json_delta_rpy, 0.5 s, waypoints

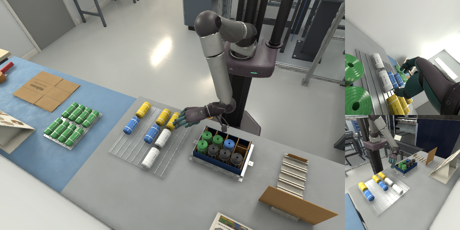R 542 -177 130, 15 -64 -75, 60 -55 59, 52, tips 15 13 124, 23 80 125, 6 80 125, -10 40 66, -22 39 60. Base. Camera 1073 85 955, -55 -31 -78, -37 92 -11

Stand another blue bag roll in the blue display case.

{"arm": {"position": {"x": -0.9, "y": -136.4, "z": -40.0}, "rotation": {"roll": 32.5, "pitch": -6.6, "yaw": -33.7}, "thumb": {"thumb_x": -0.3, "thumb_y": -0.4, "thumb_z": 0.0}, "index": {"index_x": 0.0, "index_y": 0.3, "index_z": 0.0}, "middle": {"middle_x": 0.0, "middle_y": 0.4, "middle_z": 0.0}, "ring": {"ring_x": 0.0, "ring_y": 0.1, "ring_z": -0.4}, "little": {"little_x": 0.2, "little_y": 0.0, "little_z": 0.1}}, "base": {"forward": -0.1, "left": 0.2, "turn_left": 0.0}}
